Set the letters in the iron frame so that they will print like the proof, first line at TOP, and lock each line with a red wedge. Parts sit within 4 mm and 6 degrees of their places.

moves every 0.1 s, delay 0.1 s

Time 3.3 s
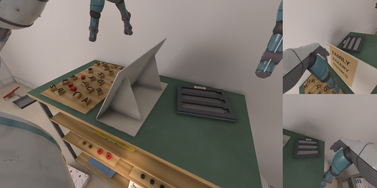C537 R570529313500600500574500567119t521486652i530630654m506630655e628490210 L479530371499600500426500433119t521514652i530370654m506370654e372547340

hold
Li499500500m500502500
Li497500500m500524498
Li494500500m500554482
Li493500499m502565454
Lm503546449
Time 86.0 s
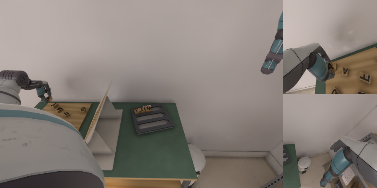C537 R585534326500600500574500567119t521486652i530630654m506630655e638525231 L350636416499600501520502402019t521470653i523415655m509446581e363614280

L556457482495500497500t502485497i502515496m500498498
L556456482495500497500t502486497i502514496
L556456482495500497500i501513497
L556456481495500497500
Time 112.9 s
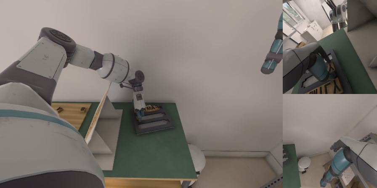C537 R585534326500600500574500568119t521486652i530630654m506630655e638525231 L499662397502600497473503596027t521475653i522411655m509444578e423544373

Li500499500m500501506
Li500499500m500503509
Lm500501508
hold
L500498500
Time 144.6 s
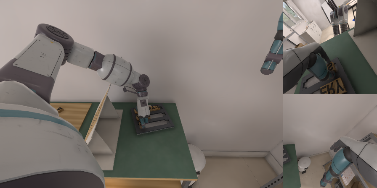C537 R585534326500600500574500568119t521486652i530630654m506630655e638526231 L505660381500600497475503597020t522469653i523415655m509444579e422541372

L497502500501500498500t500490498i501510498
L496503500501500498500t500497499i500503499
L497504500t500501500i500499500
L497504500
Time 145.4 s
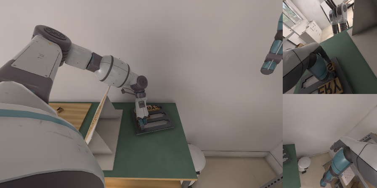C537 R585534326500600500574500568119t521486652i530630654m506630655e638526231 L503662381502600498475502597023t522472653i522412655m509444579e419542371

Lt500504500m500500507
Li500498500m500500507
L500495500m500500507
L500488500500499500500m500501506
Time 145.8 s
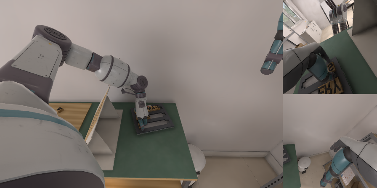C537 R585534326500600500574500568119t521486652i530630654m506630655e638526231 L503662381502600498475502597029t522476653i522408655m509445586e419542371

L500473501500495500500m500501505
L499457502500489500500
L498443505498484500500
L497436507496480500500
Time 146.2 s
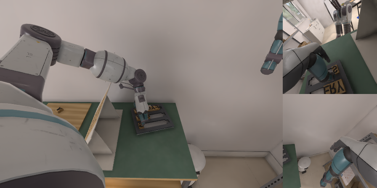C537 R585534326500600500574500568119t521486652i530630654m506630655e638526231 L503649382503600499466502594029t522476653i522408655m509446592e412540368

L497432510493477500500
L497431511492476500500m499500501
L497431511490477500500
L497431511490477501500
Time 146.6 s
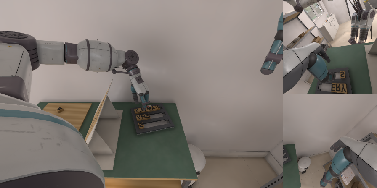C537 R585534326500600500574500568119t521486652i530630654m506630655e638526231 L502622385504600492438509578029t522476653i522408655m508446593e396542360

L494432510490477502500
L489433509491477502500
L476440506493477503500
L459451501496477504500e467541470
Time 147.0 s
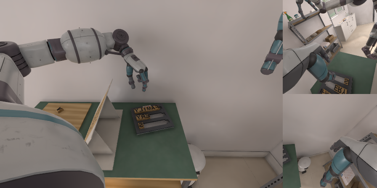C537 R585534326500600500574500568119t521486652i530630654m506630655e638526231 L499595389507598481417516554029t522476653i522408655m508446593e386548353

L444469496497477505500e464553461
L434488491498477505500e465559454
L432502489498477505500e468560449
L431511488498477506500e471553446
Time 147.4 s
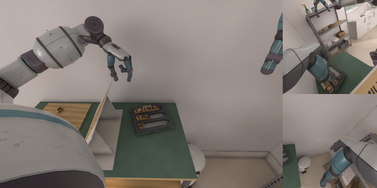C537 R585534326500600500574500568119t521486652i530630654m506630655e638525231 L477584387507598481404512524029t522476653i522408655m508446593e374568339

L433514488498477506500e474545444
L433517489499477506500e478538444
L434522490500477506500e481534443
L435527491500478506500e483530442
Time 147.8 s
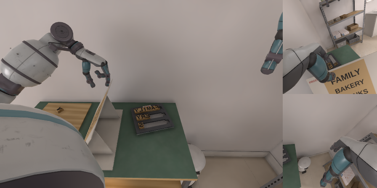C537 R585534326500600500574500568119t521486652i530630654m506630655e638526231 L450590382507598481401505491029t522476653i522408655m508446593e363588316

L438532493501478506500e486526442
L440536495502477506500e489523442
L442539497503477506500e492522442
L444542497504477505500e496521443
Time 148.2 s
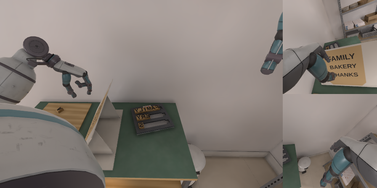C537 R585534326500600500574500568119t521486652i530630654m506630655e638525231 L426603379505599485408499460029t522476653i522408655m508446593e358599293

L445543498505477505500
L445544498505477505500
L445545498505477505500
L446545499506477504500
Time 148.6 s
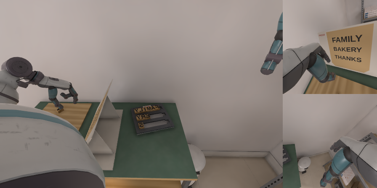C537 R585534326500600500574500568119t521486652i530630654m506630655e638526231 L403620379503600492426497433029t522476653i522408655m508446593e358608270

L446545499506477503500
L446544498505477503500
L446544498504477503500
L447543499503477502500
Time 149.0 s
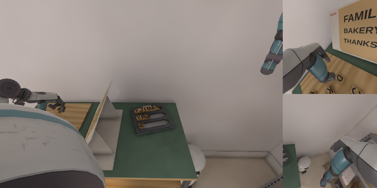C537 R585534326500600500574500568119t521486652i530630654m506630655e638526231 L381637378502600499451500413029t522476653i522408655m508446593e363617253

L453541500503479502500
L460536500502483502500
L472528500501488501500
L485520501501494501500
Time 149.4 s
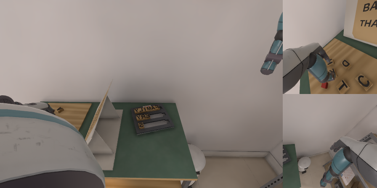C537 R585534326500600500574500568119t521486652i530630654m506630655e638526231 L363652377500600502476502403029t522476653i522408655m508446593e369624244

L495513501501497501500
L499506500500499501500
L500502500
hold
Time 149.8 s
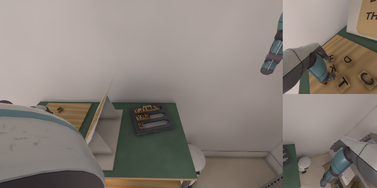C537 R585534326500600500574500568119t521486652i530630654m506630655e638526231 L361657377500600502480502402029t522476653i522408655m508446593e371626242

hold
L499508501
L499516502501501500500t500499500i500503500
L499519501t500496500i500506500
L500514501i500506500
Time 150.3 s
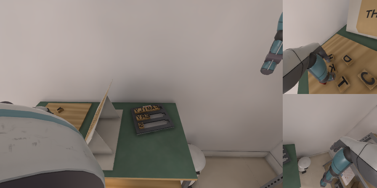C537 R585534326500600500574500568119t521486652i530630654m506630655e638526231 L360660378500600502479502402028t522476653i522408655m508446593e372627243

L500507500t499496500i500506500
Lt499497500e503504501
L500500500t500501500i500502499
Lt501490498i502512497m500500498
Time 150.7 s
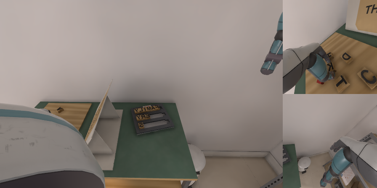C537 R585534326500600500574500568119t521486652i530630654m506630655e638526231 L360663378500600503479503402022t521472653i522414655m508446593e373628242

Lt502480495i503521494m501501496
L500496500t503475494i504524493
L500488500i503522493m500500496
L504475500500499500500i503522494m500500496
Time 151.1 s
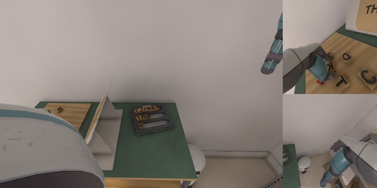C537 R585534326500600500574500568119t521486652i530630654m506630655e638525231 L360663378500600503479503402019t521471653i523417654m509447590e373628242

L512460501500498500500t502478495i503521494m500500496
L522448504499498500500t502480495i503520494m500500496
L533443506498497500500t502481496i503519495m500500496
L539443507498496499500t502482496i503517496m500500496e488488521
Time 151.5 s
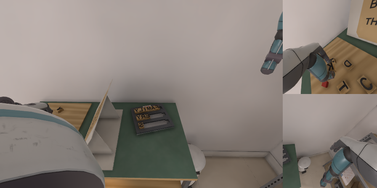C537 R585534326500600500574500568119t521486652i530630654m506630655e638525231 L365649378499600503481503402019t522471653i523417654m509446585e370624244

L542443507497496499500t502483496m500500497e488488527
L542443507497497499500t502484497i502516496m500499498
L542443507496497499500t502485497i502515496m500499498
L542444507496496498500t502486497i502514496m500498498
